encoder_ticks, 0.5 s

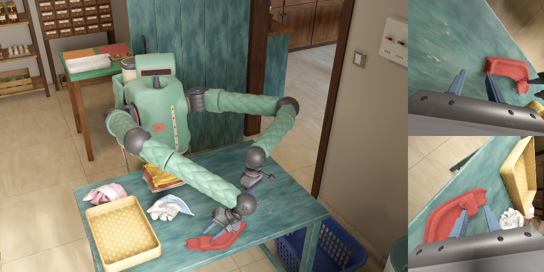R joints 112 10 -132 63 -65 108 70, 915 -151 66, -34 -55 -77, -40 -65 64, 37. L joints 102 34 -94 93 100 -82 -97, 849 76 99, 7 -16 -98, 41 -90 17, 44. Torso joints 448. Base. Camera 1937 -736 1282, -74 40 -54, 48 87 -1
3328,2160,548,2762,1310,3275,2843,37,3205,2434,977,3104,3189,1118,946,44,448,0,0,2048

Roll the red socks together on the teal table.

3351,2233,599,2837,1318,3157,2879,45,3205,2435,977,3104,3189,1118,946,44,448,0,0,2048
